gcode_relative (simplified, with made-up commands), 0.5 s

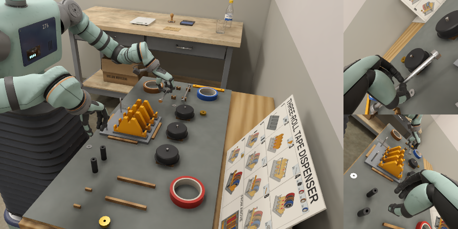R 435 -247 170, 0 -1 -100, 31 95 -1, 22, tips 12 22 105, 20 56 105, 5 56 105. L 530 186 85, 15 0 -99, -99 0 -15, 0, tips 15 -30 90, 16 -46 92, 5 -37 54. Base. Camera 775 -786 621, -18 82 -54, 97 25 5

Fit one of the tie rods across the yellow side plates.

T1 G91 G1 X0.0 Y-0.4 Z-0.1 A0.0 B0.0 C0.0 S21.1
T2 G91 G1 X-9.4 Y-115.6 Z22.8
